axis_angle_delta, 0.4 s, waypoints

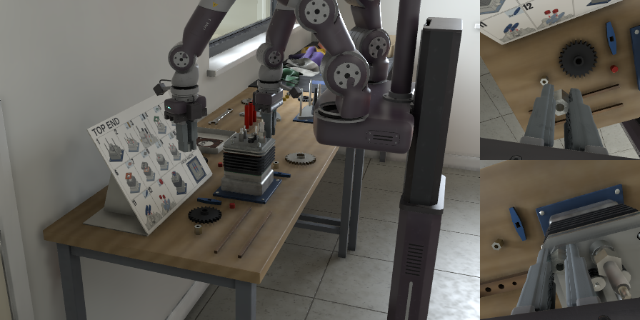R 299 10 171, 0 0 -100, 9 100 0, 16. L 421 303 212, -1 -1 -100, -49 -87 1, 16. Base. Camera -159 1514 694, 32 -88 -36, -94 -34 0

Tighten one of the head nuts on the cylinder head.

right position: 0.1 -0.1 0.0; rotation: 0.00 0.00 -1.00 52.8; gripper: 1.2
left position: 0.0 0.0 0.0; gripper: 0.0
base: 0.0 0.0 0.0
